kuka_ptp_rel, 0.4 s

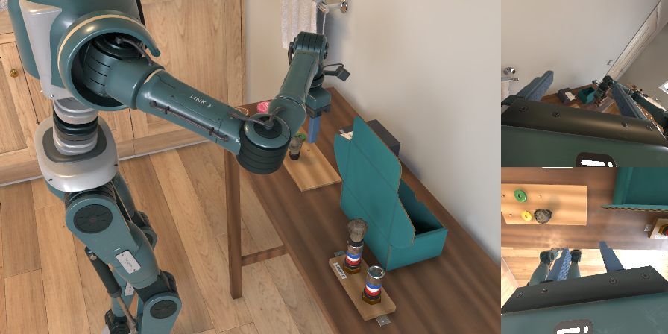R joints 66 49 -67 104 -103 98 40, 451 -226 184, -1 1 -100, 21 -98 -1, 54. L joints -1 75 33 136 -70 37 8, 388 209 520, 65 -76 -7, -73 -64 23, 110. Torso joints 481. Base. Camera -71 -1198 962, 29 72 -63, 93 -38 -1

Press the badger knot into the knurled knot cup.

R: PTP_REL {A1 -1.45, A2 -14.72, A3 -4.43, A4 -11.65, A5 -6.19, A6 -3.65, A7 2.83}
